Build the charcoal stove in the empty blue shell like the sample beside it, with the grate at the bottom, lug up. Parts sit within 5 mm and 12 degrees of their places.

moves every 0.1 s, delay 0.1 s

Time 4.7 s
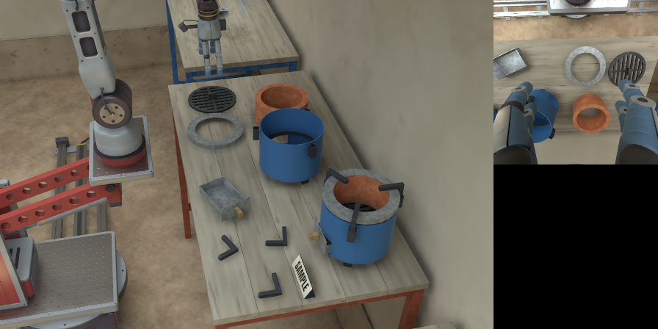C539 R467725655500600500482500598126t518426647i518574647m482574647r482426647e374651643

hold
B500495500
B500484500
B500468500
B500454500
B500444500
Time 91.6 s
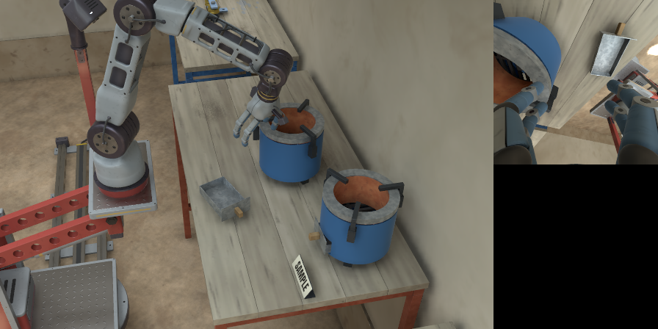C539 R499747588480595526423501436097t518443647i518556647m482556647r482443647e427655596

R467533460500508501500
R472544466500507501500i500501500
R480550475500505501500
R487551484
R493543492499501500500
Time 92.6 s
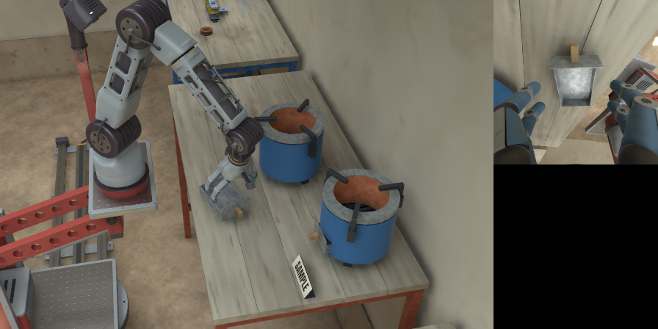C539 R482779567482594529415500448105t518439647i518561647m482561647r482440647e432659584

hold
hold
R501511500
R501523500
R501534500
R500536500
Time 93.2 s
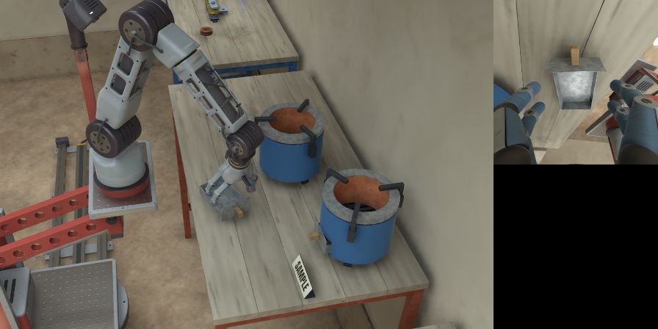C539 R482784567482594529415500448105t518439647i518561647m482561647r482440647e434660583

R500531500
R500521500
R500511500
hold
hold
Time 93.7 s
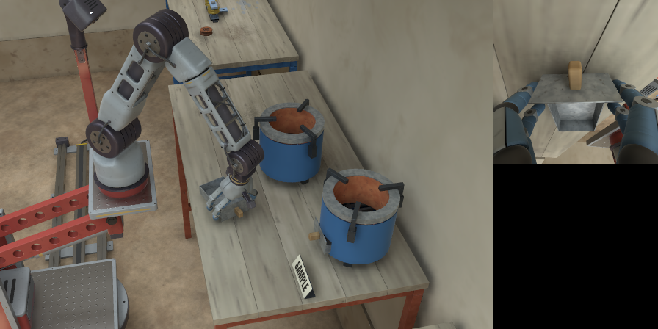C539 R482797567482594530415500448105t518439647i518561647m482561647r482440647e442665578

Rt500503500i500499500m500499500
Rt500506500i500495500m500496500r500504500
Rt500509500i500492500m500493500r500507500
Rt500510500i500490500m500490500r500510500
Rt500508500i500489500m500489500r500510500
Rt500503501i500490500m500489500r500511500
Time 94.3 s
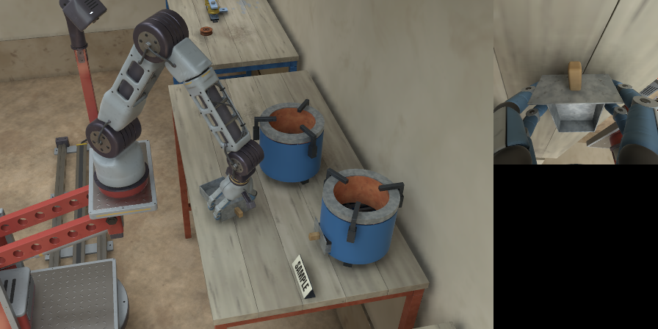C539 R482797567482594529415500448088t518448647i518553647m482554647r482446647e442665578

Rt500498501m500494500r500506500
Rt500512500i500475498m500477498r500523498
Rt500525498i500460493m500461494r500539494
Rt500529497i500456491m500458492r500544491
Rt500527497m500458491
Rt500526497r500544491
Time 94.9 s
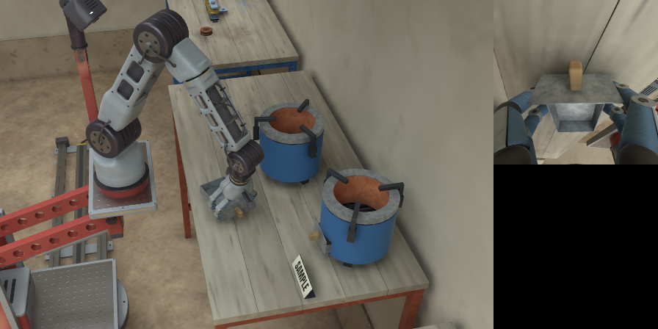C539 R482797567482594529415500448081t518451647i518549646m482548647r482451647e442665578

Ri500456490
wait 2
R500489500
R500477500
R500460500
R501449499
R500440500
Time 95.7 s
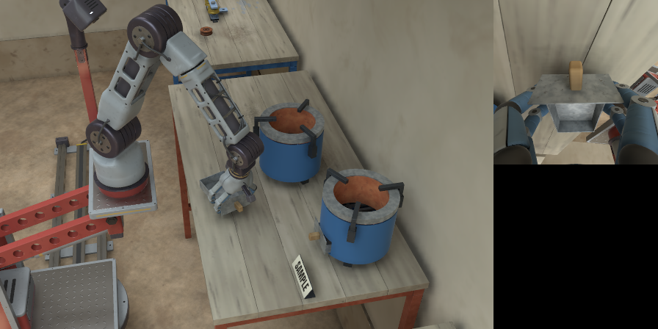C539 R482789567482594529415500448081t518451647i518549646m482548647r482451647e437662581

R501439501500499500500
R501438506500495500500
R503439511500490501500
R504444521501481501500
R506451531501473501500
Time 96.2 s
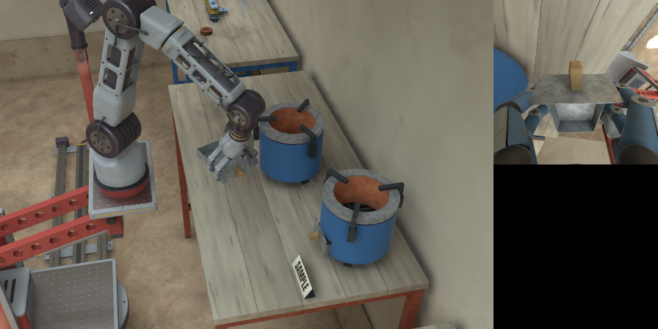C539 R483758569481594527419500442081t518451647i518549646m482548647r482451647e422654591

R507464542500465500500
R508476548500460500500
R509486550501457500500
R509489550501457500500
R508489550500457500500
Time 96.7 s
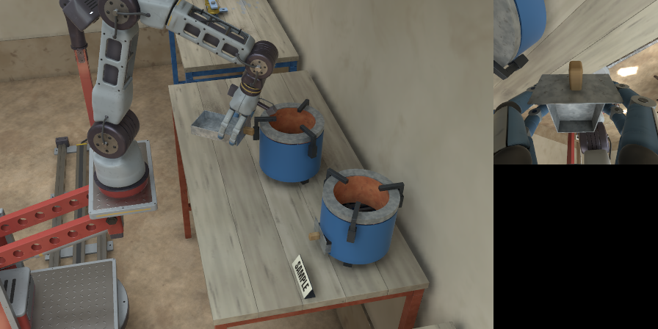C539 R486741590469594510468500405081t518451647i518549646m482548647r482451647e418653601

R507490550500457500500
R507490550501458500500
R507490550501458500500
R507489550501458500500
R507490550501457500500
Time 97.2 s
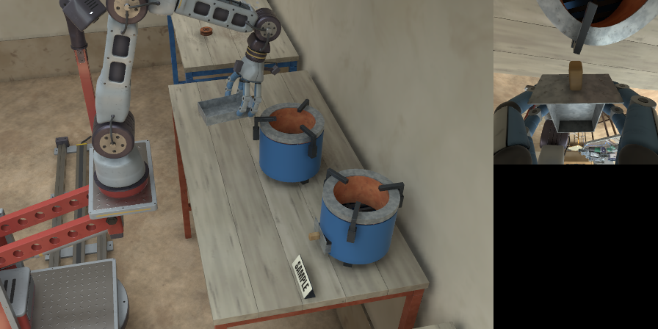C539 R489737612470594488536500407081t518451647i518549646m482548647r482451647e419653609

R506490549501457500500
R506490549501457500500
R506489549501458500500
R506490549500458500500
R505490548500458500500
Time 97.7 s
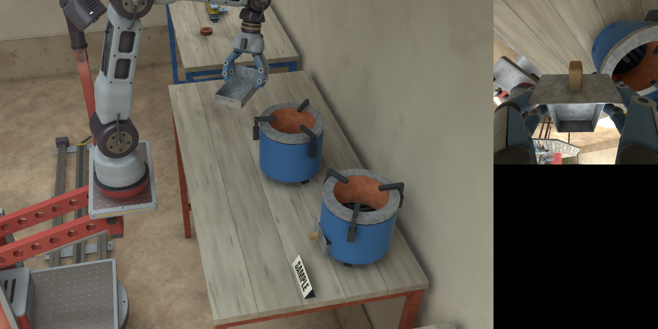C539 R494731639489595470594500465081t518451647i518549646m482548647r482451647e418653617

R505494547501458500500
R505505544501460500500
R505520540501464500500
R504538530500473500500
R502550520500482500500
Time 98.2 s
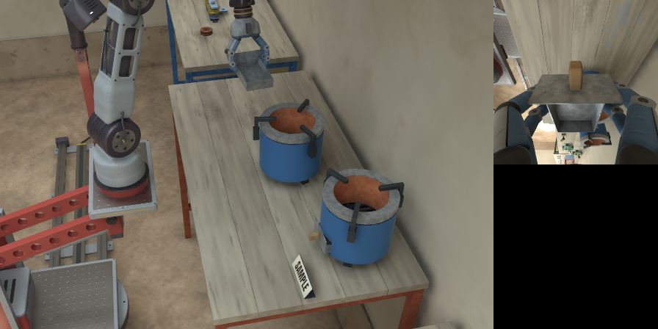C539 R498732662511595471594500535081t518451647i518549646m482548647r482451647e418654624

R501559510500491500500
R500560504501496500500
R500561500
R499560499
R500558499
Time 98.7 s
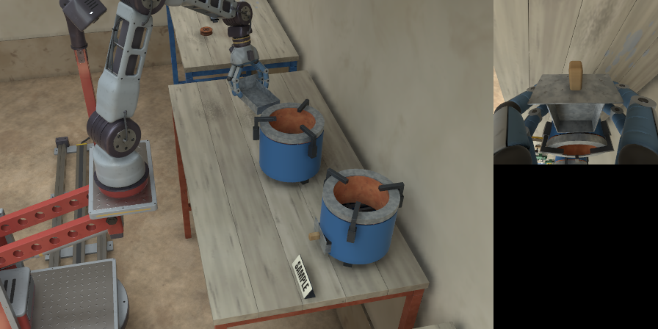C539 R499761668516595474586500552081t518451647i518549646m482548647r482451647e425658631

R499553500
R500540500
R499527500
R500512500
hold
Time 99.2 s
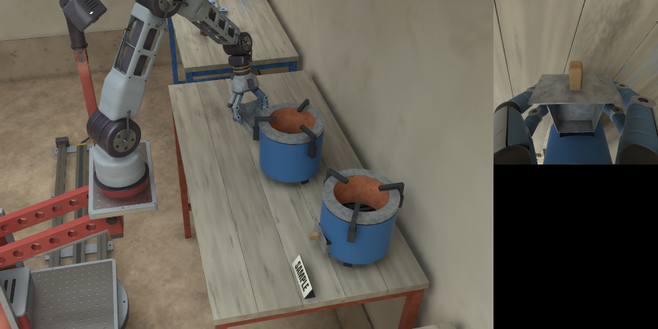C539 R499784668516595474586500551081t518451647i518549646m482548647r482451647e435664639

R500499500
hold
hold
R503500495499499499500
R507502490498499499500
R509502485
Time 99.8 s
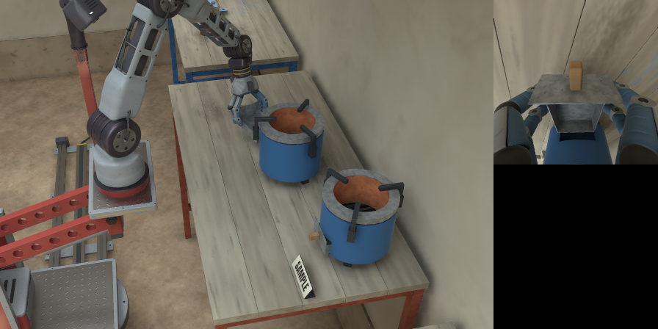C539 R499787667516595474586500552081t518451647i518549646m482548647r482451647e435664639

R510501484499500499500
R511500482
R512500481
R511500481
R511500481
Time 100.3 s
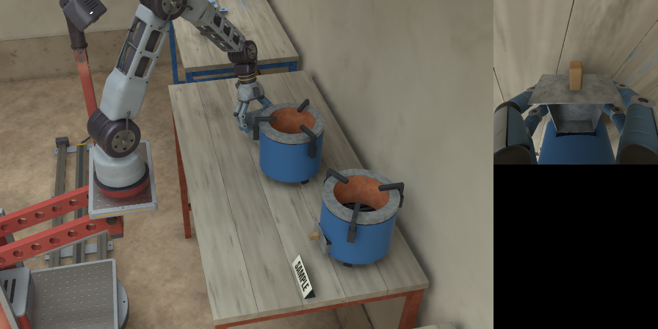C539 R504788658517595472585499552081t518451647i518549646m482548647r482451647e438664636

R512501481
R512501481
R512501481
R511501481499500499500
R510501483498500499500
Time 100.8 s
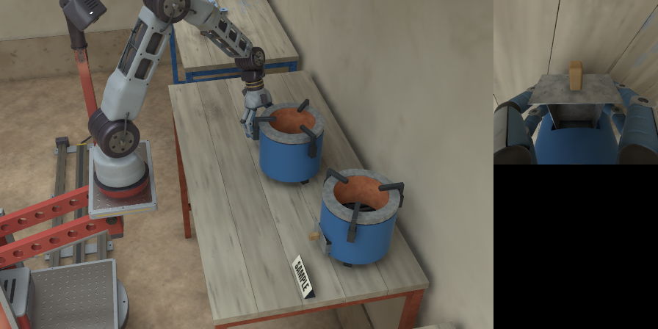C539 R510788650517595473585499552081t518451647i518549646m482548647r482451647e441664632

R508502485498500499500
R507503488498500499500
R506503490498500499500
R504501494
R501500498499500499500
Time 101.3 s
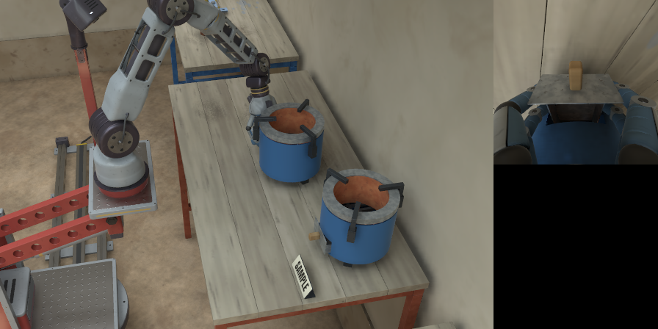C539 R514790641519594470585500552081t518451647i518549646m482548647r482451647e443665630

R500500500
hold
R500501500t500519499i500466495m500468496r500534496
Rt500507500i500488500m500489500r500512500
Rt500499500i500500501m500500501r500500501
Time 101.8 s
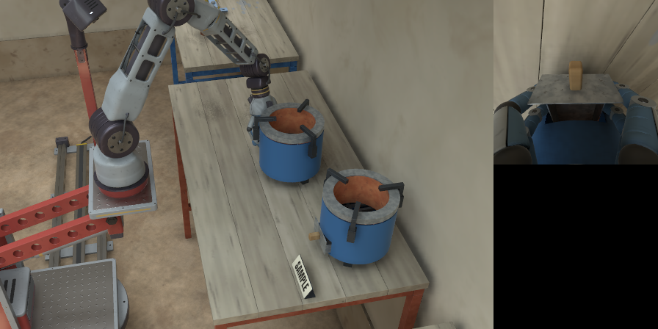C539 R515790641519593469585499552082t518451647i518549646m482548647r482451647e444665630

Ri500501500m500501500r500499500
Rt500499500
Rr500499500
Rt500497500i500502500m500502500r500498500
Rt500493500i500506500m500506500r500494500
Rt500490500i500510500m500510500r500491500
Rt500491500i500509500m500510500r500491500
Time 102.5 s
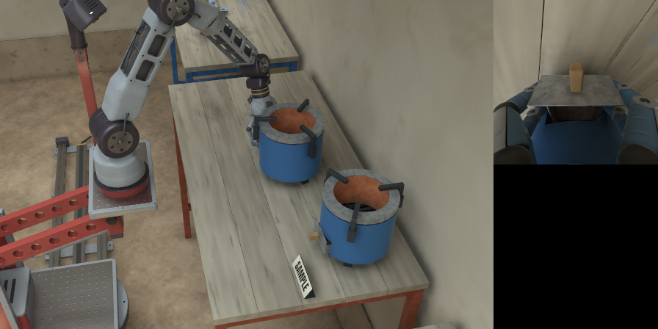C539 R515790641519593469585499552092t518446647i518554647m482553647r482446647e444665630

Rt500495500
Rt500499500i500502500
hold
hold
R499499501
R495498508502500501500
